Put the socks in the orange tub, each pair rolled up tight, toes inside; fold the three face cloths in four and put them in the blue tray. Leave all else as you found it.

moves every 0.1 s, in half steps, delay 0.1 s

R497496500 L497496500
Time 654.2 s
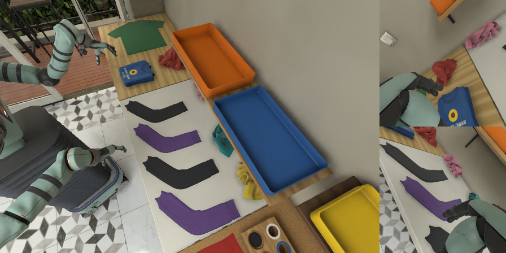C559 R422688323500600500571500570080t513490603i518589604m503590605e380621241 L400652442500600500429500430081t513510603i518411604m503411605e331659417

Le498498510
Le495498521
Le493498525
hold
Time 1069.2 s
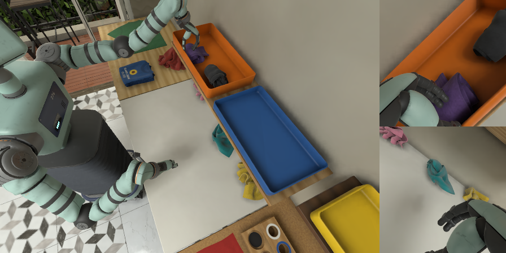C559 R480698315494598516594500533044t512511605i518568606m503568606e406691265 L506630435480596482411474462033t513484604i517439605m504438605e433623426

L507498505503500494500t500499500
L508498506502500493500
L508498506502500493500
L507498505502500493500
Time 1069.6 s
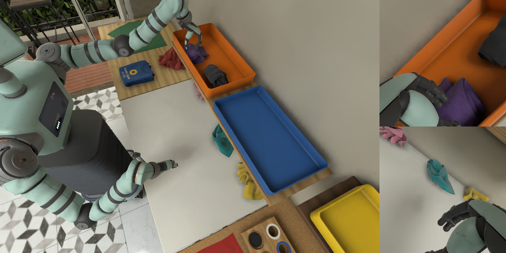C559 R480698315494598516594500533044t512511605i518568606m503568606e406691265 L509630436484597484410478461032t513483604i517439605m504438605e433622427

L507498505503500494500
L508498506503500494500
L508498506
L507500505502500496500
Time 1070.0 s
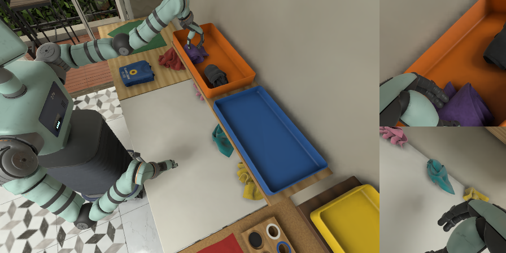C559 R480698315494598516594500533044t512511605i518568606m503568606e406691265 L511631437487598486409483461032t513483604i517439605m504438605e433621428

L506500503502500493500
L505502506502500493500
L505502506502500496500
L507500505502500496500
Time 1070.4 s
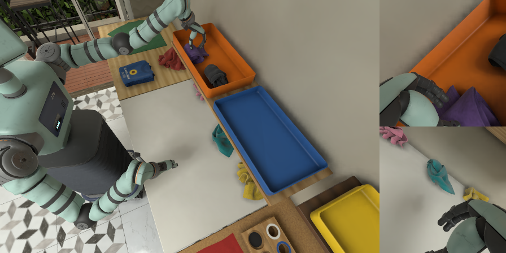C559 R480698315494598516594500533044t512511605i518568606m503568606e406691265 L514631439491599487409487461032t513483604i517439605m504438605e432621429

L507500505502500496500
L507502505502500496500
L505502506503500494500
L504502504502500493500
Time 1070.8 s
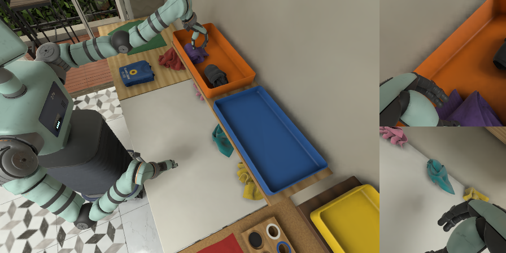C559 R480698315494598516594500533044t512511605i518568606m503568606e406691265 L517632440494599488409490461032t513483604i517439605m504438605e432619429

L506502503
L506502503502500496500
L500498503
hold
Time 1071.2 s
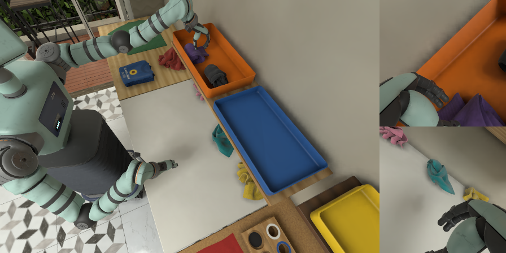C559 R480698316494599516594500533044t512511605i518568606m503568606e406691265 L519633440497599489408493461032t513483604i517439605m504438605e432619429

hold
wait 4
L492498500
hold
L494498500
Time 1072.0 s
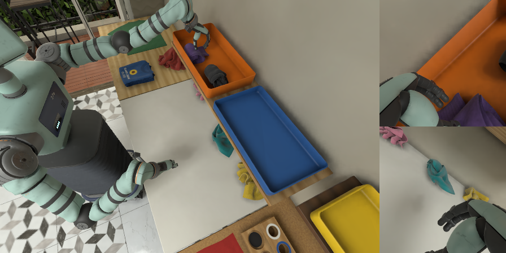C559 R480698315494598516594500533044t512511605i518568606m503568606e406691265 L519633441497599490408493461032t513483604i517439605m504438605e432620429

hold
hold
L493492498502500496500t500502500i500498500m500498500
L490488498502500493500t500503500i500497500m500497500
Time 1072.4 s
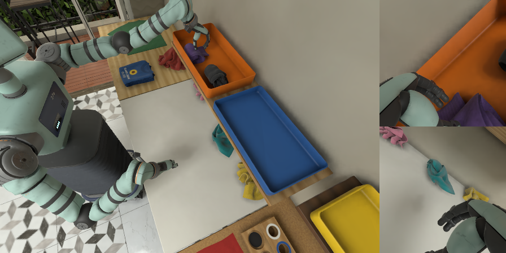C559 R480698315494598516594500533044t512511605i518568606m503568606e406691265 L519633441498599490408494461032t513483604i517439605m504438605e432620429

L490490498503500492500t500504500i500496500m500496500
L490488498503500492500m500498500
L492488497503500492500t500504500i500496500m500496500
L492490497503500492500t500502500i500498500m500498500
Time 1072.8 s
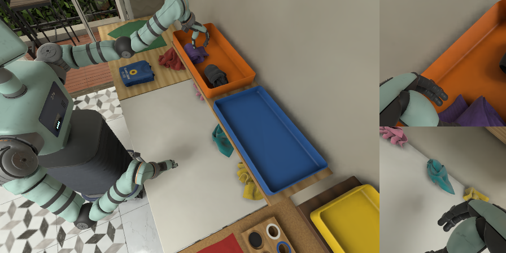C559 R480698316494598516594500533044t512511605i518568606m503568606e406691265 L518631440504600492408501461040t513487604i517435605m503435605e432627430

L492494497503500492500t500505500i500495500m500495500
L490500498503500492500t500502500i500498500m500498500
L490500498503500492500t500506500i500495500m500495500
L490502498505500493500t500502500i500498500m500498500e495526510
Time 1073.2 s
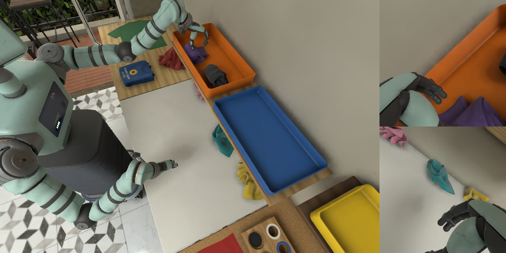C559 R480698315494598516594500533044t512511605i518568606m503568606e406691265 L517631440511599495408508461047t512490604i517431605m503431605e432633431

L490502498505500493500t500506500i500494500m500494500
L490502498503500492500t500502500i500498500m500498500
L493506498502500493500t500505500i500495500m500496500
L494512500502500496500t500502500i500498500m500498500
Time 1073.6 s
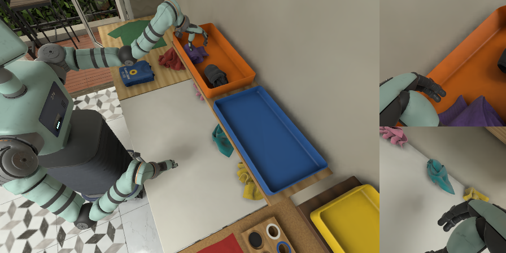C559 R480698316494598516594500533044t512511605i518568606m503568606e406691265 L516632439516599497409514461056t512495605i518426605m503426605e431639432

L497512500t500504500i500497500m500497500
L499512501501500499500i500498500
L497512500500500497500t501504500i500497500m500497500
L497512500500500497500i500499500m500498500
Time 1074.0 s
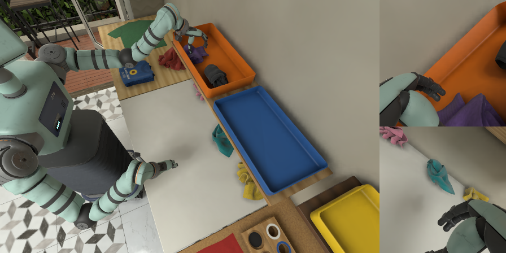C559 R480698315494599516594500533044t512511605i518568606m503568606e406691265 L516635439518598499409516461062t512498605i518423605m503423605e431643433

L503506503502500496500t501503500i500499500
L507498505502500496500
L510496505502500496500
L511496506503500494500i500501500
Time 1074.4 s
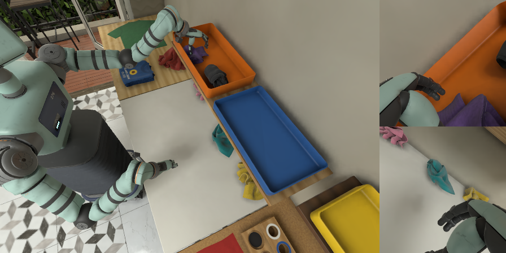C559 R479698315494599516594500533044t512511605i518568606m503568606e406691265 L517636440521598499410519461067t512501604i518422605m503422605e430645434

L511494506503500494500t501494500i500504500m500502500
L510494508503500494500t500497500i500501500
L508496506503500494500t500496500i500502500
L508496506500500494500t500492500i500506500m500504500
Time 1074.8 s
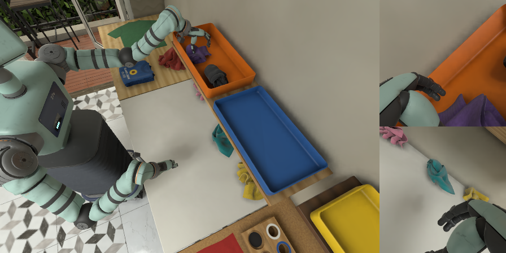C559 R480698315494598516594500533044t512511605i518568606m503568606e406691265 L520635441524597501410523462063t513499604i518424605m503423605e430643434

L507494505500500494500t500498500i501500500m500501500
L507494505503500494500t500499500i500501500
L508496506503500494500i500497500
L508496506502500496500t499500500i500499500m500501500
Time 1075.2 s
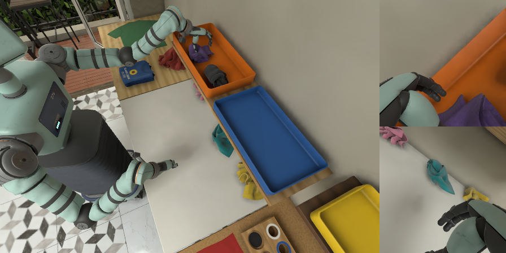C559 R480698315494598516594500533044t512511605i518568606m503568606e406691265 L522634442527596502411526462059t513497604i518426605m503425605e430642435

L507494505502500496500m500501500
L507494505503500494500t500499500m500500501
L507496505503500494500t500494500i500503500m500501500
L507498505502500496500t500498500i500502500m500502500
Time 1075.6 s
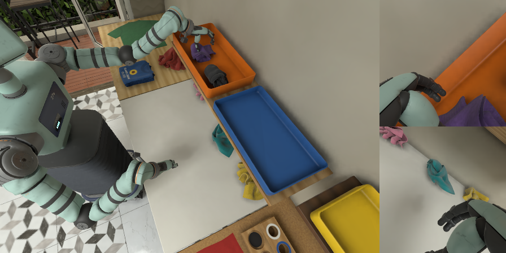C559 R480698315494598516594500533044t512511605i518568606m503568606e406691265 L525634443530595504412529462059t513497604i518425605m503425606e430641435

L507498505500500494500t500495500i500503500
L508496506500500494500t500499500i500501500m500502500
L508496506502500496500
L507496505503500494500
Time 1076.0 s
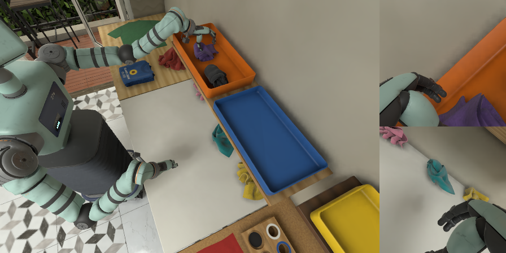C559 R480698316494599516594500533044t512511605i518568606m503568606e406691265 L527633444533594504413533463053t513493604i518428605m503427605e430640436

L507498505503500494500i500501500m500501500
L507498505502500496500
hold
hold
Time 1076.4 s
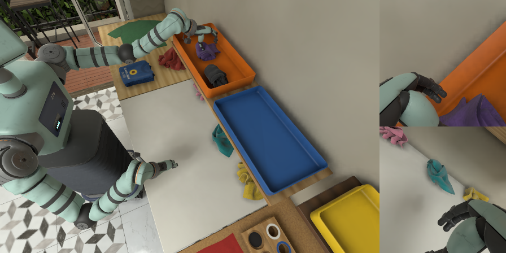C559 R480698316494599516594500533044t512511605i518568606m503568606e406691265 L530633445536593506414536463052t513493604i518428605m503428605e430640436

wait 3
L499498501
hold
L499498501
hold
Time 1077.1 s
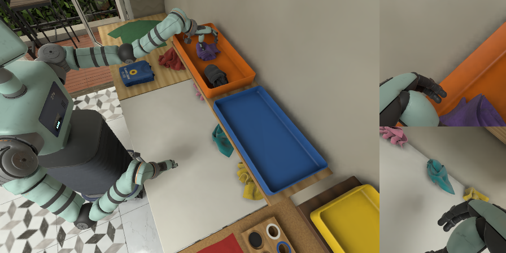C559 R480698315494599516594500533044t512511605i518568606m503568606e406691265 L530633445536593506414536463052t513493604i518428605m503428605e430639436

hold
L501498501502500496500t500498500i500502500m500502500
L504498502502500493500t500495500i500503500
L504498504503500492500t500498500i500502500m500502500
L504500504505500493500t500497500i500502500
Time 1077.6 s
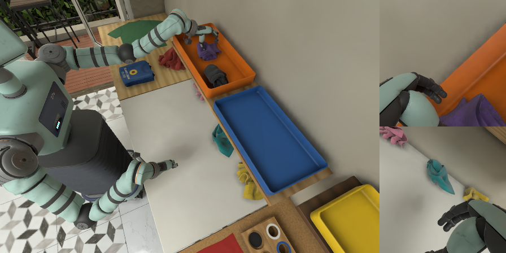C559 R480698315494598516594500533044t512511605i518568606m503568606e406691265 L531633446538592506415538463049t513492604i518430605m503429605e430640436

L506500503505500493500t500492500i500505500m500503500
L506498503503500492500t500495500m500505500
L507498505503500492500i500504500m500505500
L507500505502500493500t500497500i500503500m500502500
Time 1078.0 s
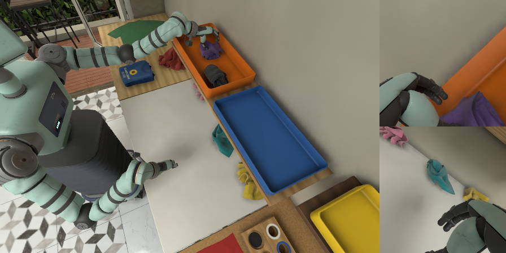C559 R480698315494598516594500533044t512511605i518568606m503568606e406691265 L533634447543590509417544465039t513485604i518434605m503432605e430641437

L507500505502500493500t500499500m500502500
L506500503503500492500t500499500i500502500
L506500503503500492500t500494499i500505499m500504499
L505500506505500493500t500498500i500503500m500505500
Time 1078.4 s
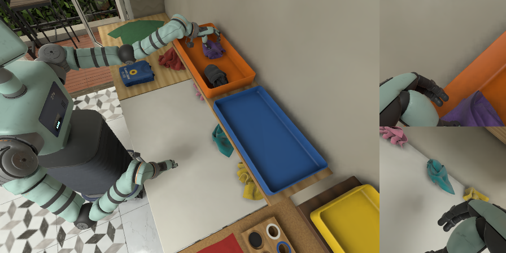C559 R480698316494599516594500533044t512511605i518568606m503568606e406691265 L535634447548587511420549465034t513483604i518437605m503436605e430642438

L505500506503500494500t500498500i500502500m500502500
L506500503502500496500m500501500
L506498503502500496500i500501500m500501500
L503498503502500496500t500495499i500504499m500503499
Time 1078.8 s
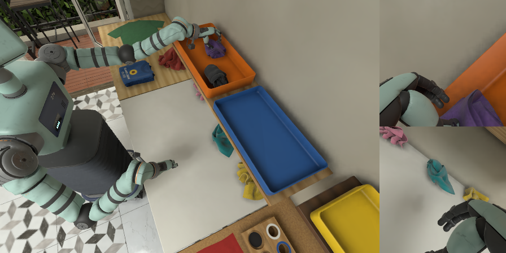C559 R480698316494599516594500533044t512511605i518568606m503568606e406691265 L537634448552585513422553467028t513480604i518440605m504439605e429642438

L503498503502500496500t500501500i500501500m499500500
L504500504503500494500t500496500i500503500m500501500
L504498504502500493500t499501501i500500501m500501501
L504498504t500499500i500501500m500501500
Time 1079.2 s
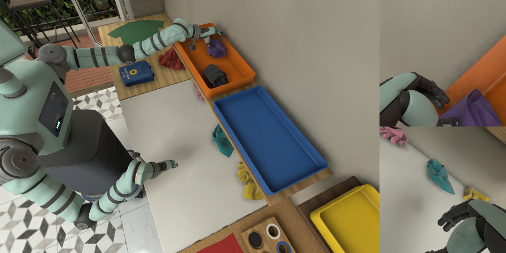C559 R480698315494598516594500533044t512511605i518568606m503568606e406691265 L539634449554583514424556467024t513478604i518442605m503440605e429642438

Lt500493498i500505498m500504499
L499498501501500499500t500499500i500502500m500501500
L497498500t500495499i500504499m500502499
Lt501492498i500506499m500503499
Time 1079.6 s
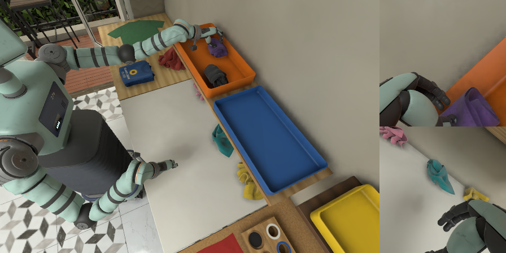C559 R480698316494598516594500533044t512511605i518568606m503568606e406691265 L540634450556582515425557468016t513473603i518446604m503443605e429642438

Lt500505502i500497501m500500501
Lt499509502m500499501
Lt499512503
Lt499508501i500498500
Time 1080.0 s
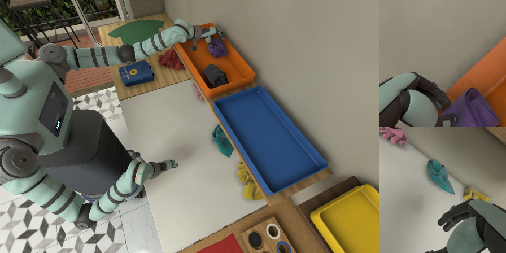C559 R480698316494599516594500533044t512511605i518568606m503568606e406691265 L540634450556581515425558468017t513474604i518445605m503444605e429642438

Lt499506501
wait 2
Lt500503500
hold
Lt500502500
hold
Lt500499500
L500498503
L503498503500500497500t500498500
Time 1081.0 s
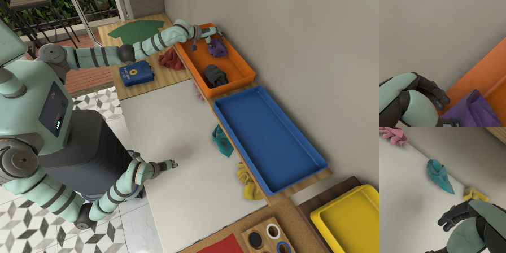C559 R480698316494598516594500533044t512511605i518568606m503568606e406691265 L540634450556581515425558468024t512479605i518443605m503443605e429642438

L504498502502500496500i500501500m500501500
L506500503502500496500t500499500
L504498504502500496500
L504498504502500496500t500499500
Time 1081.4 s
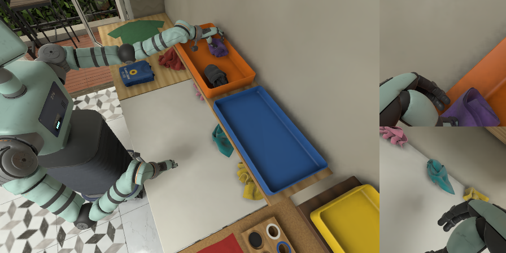C559 R480698315494599516594500533044t512511605i518568606m503568606e406691265 L541635450558580515426559468021t513477605i518444605m503444605e430641437

L504498504t500501500
L503498503500500497500
Lt500501500
hold
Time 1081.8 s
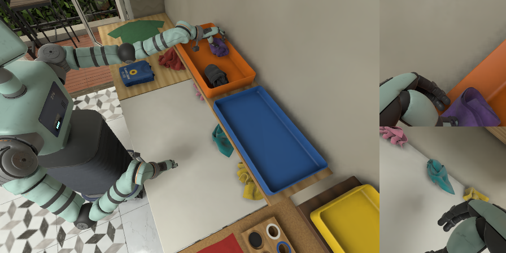C559 R480698315494598516594500533044t512511605i518568606m503568606e406691265 L543634451560579516427561469020t513477604i518444605m503444605e430640437

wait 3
L497492500
L497484500
L496480501
L494480500
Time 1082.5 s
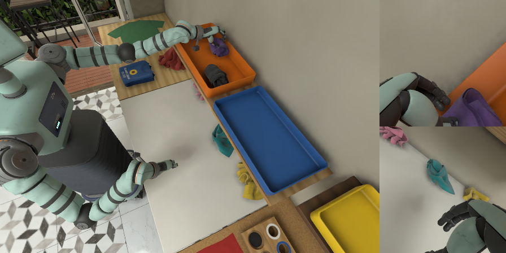C559 R480698316494598516594500533044t512511605i518568606m503568606e406691265 L543633451560579516428561469021t513477604i518444605m503444605e430639437

L493480498
L493478498t500501500i500499500m500499500
L487472495500500503500
L479468492498500507500t500502500i500498500m500498500
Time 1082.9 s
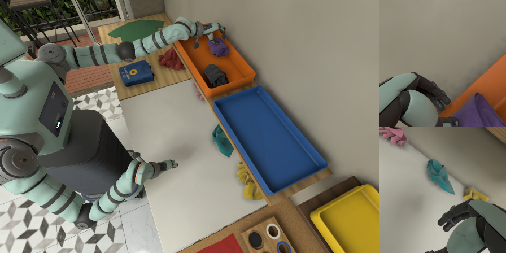C559 R480698316494599516594500533044t512511605i518568606m503568606e406691265 L543629451560579516428561469021t513477604i518444605m503444605e430637437

L476466492497500508500t500502500i500498500
L476464492495500507500t500503500i500497500m500497500
L476464492495500507500
L472468490497500508500t500502500i500498500m500498500
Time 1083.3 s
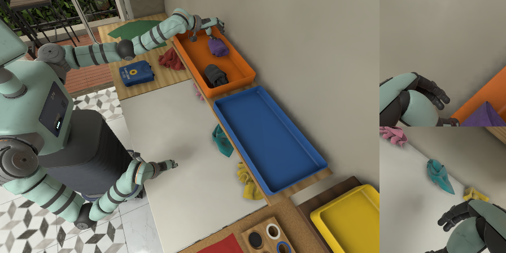C559 R480698316494599516594500533044t512511605i518568606m503568606e406691265 L539623449556582514424557467025t512480604i518442605m503442605e431634437

L454474488495500510500t500502500m500498500
L436480486494500511500t500502500i500498500m500498500
L427484488495500513500t500502500e492528512
L426484487495500513500t500502500i500498500m500498500
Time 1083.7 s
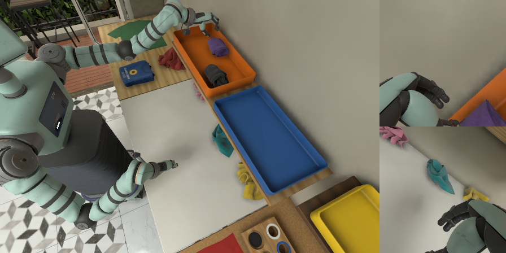C559 R480698315494598516594500533044t512511605i518568606m503568606e406691265 L529618447550586511421550466030t512482604i518440605m503439605e430637437

L424484488495500513500t500502500i500498500
L430486488495500513500
L457492491
hold
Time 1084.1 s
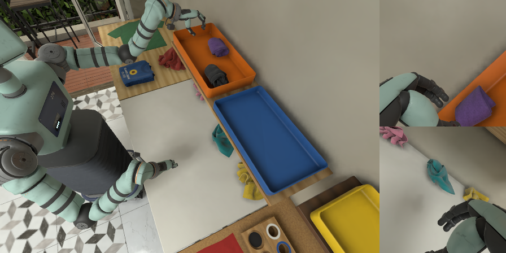C559 R480698316494599516594500533044t512511605i518568606m503568606e406691265 L514615444542590508417542464034t512484604i518437605m503437605e429642438

hold
hold
L462508488
L429518475
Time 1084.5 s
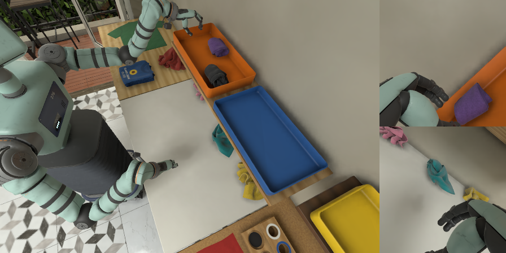C559 R480698316494598516594500533044t512511605i518568606m503568606e406691265 L512615444541591508416541464034t512484604i518437605m503437605e429643437

L418524472
L418524472
L419526474
L422530477
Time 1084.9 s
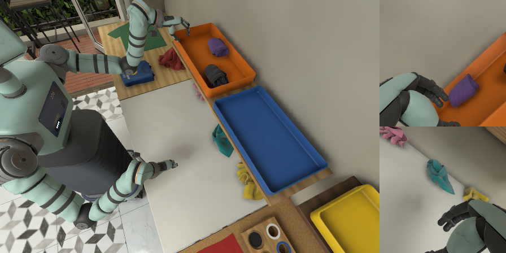C559 R480698316494599516594500533044t512511605i518568606m503568606e406691265 L496620438542590508416542464035t512484604i518437605m503437605e427656432

L437546482e480558475
L454564488
L462574494500500500500
L463574495
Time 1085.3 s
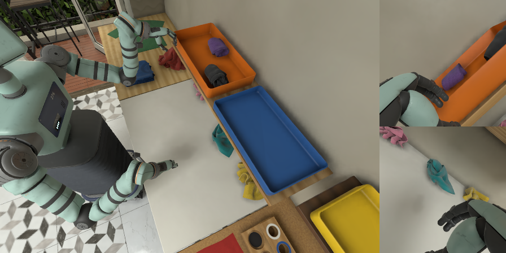C559 R480698315494598516594500533044t512511605i518568606m503568606e406691265 L483630434542590508417542464035t512484604i518437605m503437605e422670427

L462574494500500500500
L465572494e437562520
L482572501e436552534
L497572506500500500500
